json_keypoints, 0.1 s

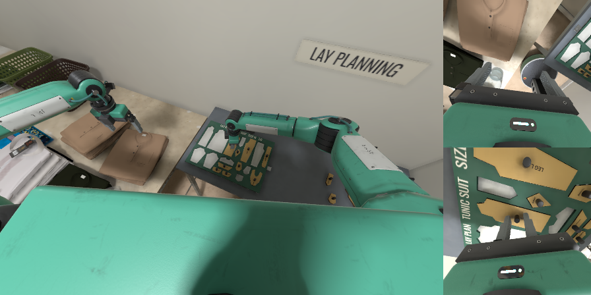R 581 -22 28, 1 0 -100, -99 -10 -1, 28. L 486 439 249, 0 0 -100, 0 -100 0, 110. Base. Camera 124 7 746, 51 4 -86, 7 -100 0
{"right": {"points": [580.0, -21.4, 147.9, 604.4, -19.1, 28.0, 557.0, -23.9, 27.8]}, "left": {"points": [485.7, 438.8, 369.3, 485.6, 373.6, 249.4, 485.6, 503.6, 249.2]}, "base": [0.0, 0.0, 0.000]}

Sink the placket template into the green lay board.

{"right": {"points": [579.5, -21.6, 152.0, 604.0, -19.3, 32.1, 556.5, -24.1, 31.8]}, "base": [0.0, 0.1, 0.000]}
